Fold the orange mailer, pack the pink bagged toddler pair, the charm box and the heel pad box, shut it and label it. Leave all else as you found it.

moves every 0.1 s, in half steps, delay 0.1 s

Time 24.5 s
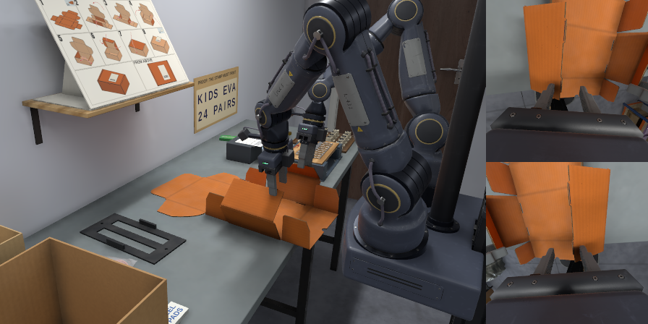C521 R549619544487597478550526583050e613508562 L526619505513597522550474583050e539508439

R510488513503500499500 L493488484497500501500
R516472528506500496500 L487474469495500502500
R517456544511500494500 L487458453491500507500
R508454553515500491486 L494452446485500509480
R475488550513500490500 L517478453485500505500
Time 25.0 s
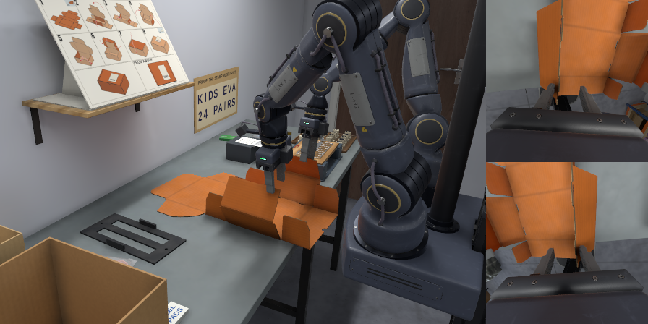C521 R552614550489598483551520584050e619506560 L524614499511598518551479584050e544506434

R439526542508500490500 L541510463485500500500
R421548539507500488500 L553532470486502498500
R418550537508500490500 L556538473486502497500
R416550537510500491500 L553550481484500496500
R419550538508500490500 L542556492484500498500
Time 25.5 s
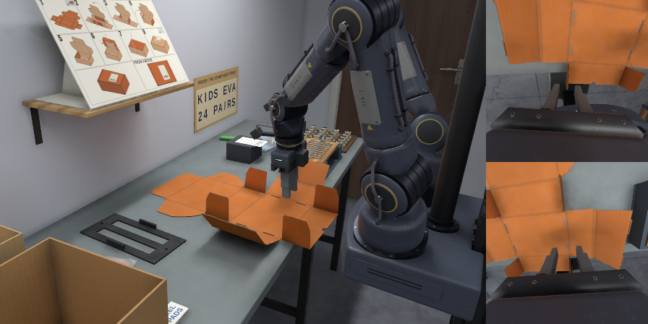C521 R536619562500600491552508585036e599513563 L534616489510599504551491585030e548505433

R427558535502498486500e404574517 L530556500488500497500
R441560528497498481500e412586520 L522550505492500499500e463518554
R454558522490500477500 L516540502494502500500
R462554519485500472500 L511534500496502498500
R468540515482500471500 L507532499
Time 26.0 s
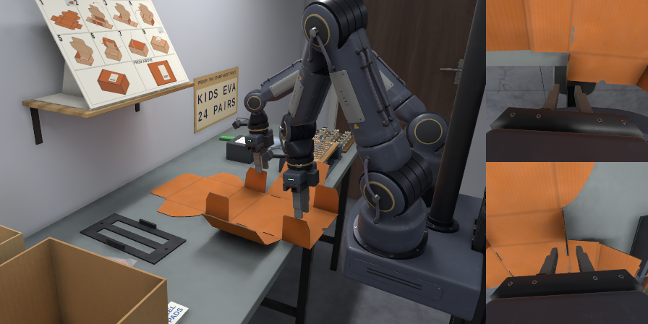C521 R517637571520597489552500586036e569541568 L542631489512599493552500585030e539509449

R471524514482500471500 L505530498
R473514513483500473500 L506526496
R481508509488500478500 L503518497
R491502505493500486500 L503510497
L503502499
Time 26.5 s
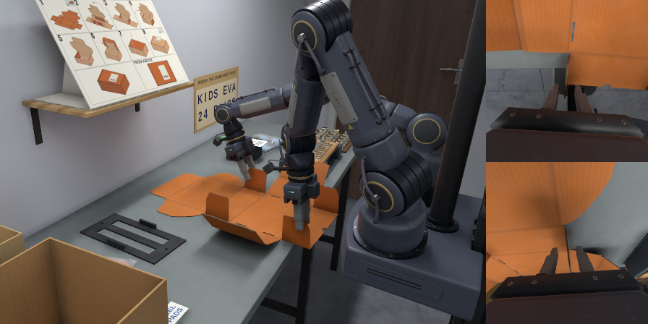C521 R510642574541588475551500586036e557566567 L542638488512599493552500585030e536512454

hold
hold
hold
R501500498
R501498498500500500464 L503498499500498500470
L502498501
